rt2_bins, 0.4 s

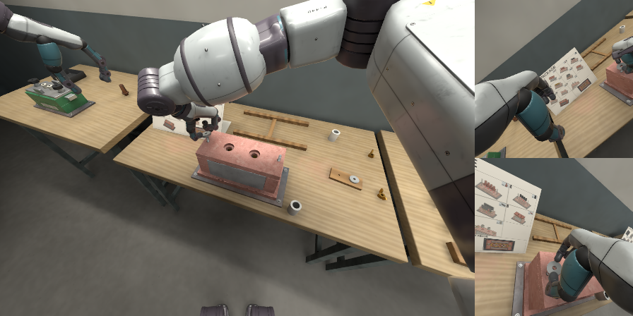R 662 118 200, 2 0 -100, 65 -76 1, 16, tips 24 32 134, 26 82 136, 8 55 79. L 707 462 381, -1 -1 -100, -87 49 0, 69, tips 21 -13 153, 29 -103 155, 6 -103 155. Base. Head 0 51. Camera 208 0 617, 63 0 -78, 0 -100 0

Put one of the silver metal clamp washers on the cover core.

0 127 128 131 153 107 128 253 128 128 128 128 128 128 128 128 128 128 128 128 128 128 128 107 128 128 128 128 128 128 128 128 128 128 128 128 128 128
